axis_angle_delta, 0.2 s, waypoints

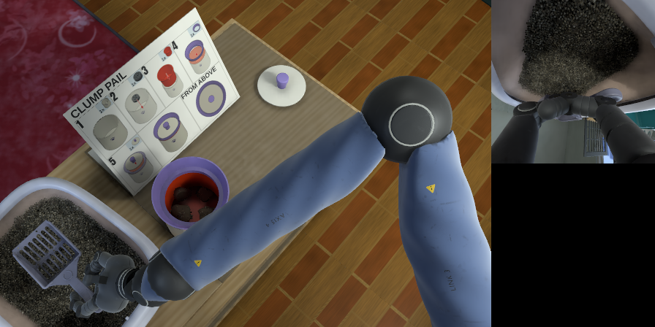R 792 128 152, 55 44 -71, -67 74 -6, 0, tips 0 -2 164, 15 -27 118, -15 32 178. Base. Camera 444 -29 1173, 30 -26 -92, -65 -76 0

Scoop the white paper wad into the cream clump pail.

position: -1.2 2.1 -0.3; rotation: -0.24 0.97 0.00 9.4; thumb: 0.0 0.5 -0.2; index: 0.0 0.0 0.0; middle: 0.0 -1.6 -0.5
base: 0.0 -0.1 -0.2
